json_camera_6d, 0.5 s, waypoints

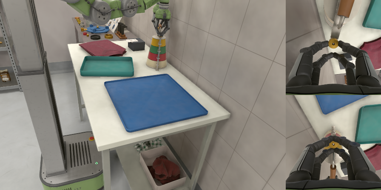R 115 -391 1278, -6 84 53, -100 -3 -7, 0, tips 19 -6 146, 18 4 146, -18 6 147, -18 -4 146. L 111 -495 1451, -6 84 53, -98 5 -20, 18, tips 20 17 145, 18 -17 145, -18 -4 145, -18 5 146. Base. Camera 602, 6 -84 -53
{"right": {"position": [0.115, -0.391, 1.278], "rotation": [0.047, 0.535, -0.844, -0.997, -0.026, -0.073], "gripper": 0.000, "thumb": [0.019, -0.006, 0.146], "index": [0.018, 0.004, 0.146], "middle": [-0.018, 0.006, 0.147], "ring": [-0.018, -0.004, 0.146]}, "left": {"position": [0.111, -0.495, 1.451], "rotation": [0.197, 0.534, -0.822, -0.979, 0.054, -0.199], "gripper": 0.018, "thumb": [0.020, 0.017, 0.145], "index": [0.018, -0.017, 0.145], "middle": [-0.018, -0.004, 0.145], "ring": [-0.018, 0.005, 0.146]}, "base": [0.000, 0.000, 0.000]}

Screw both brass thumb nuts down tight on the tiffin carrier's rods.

{"right": {"position": [0.115, -0.388, 1.279], "rotation": [0.047, 0.534, -0.844, -0.997, -0.029, -0.075], "gripper": 0.000, "thumb": [0.019, 0.010, 0.138], "index": [0.018, -0.018, 0.133], "middle": [-0.018, -0.018, 0.133], "ring": [-0.018, 0.019, 0.133]}, "left": {"position": [0.115, -0.495, 1.450], "rotation": [0.048, 0.540, -0.841, -0.997, -0.029, -0.075], "gripper": 0.004, "thumb": [0.019, -0.013, 0.129], "index": [0.018, 0.024, 0.118], "middle": [-0.018, 0.038, 0.111], "ring": [-0.018, -0.039, 0.111]}, "base": [0.000, 0.000, 0.000]}
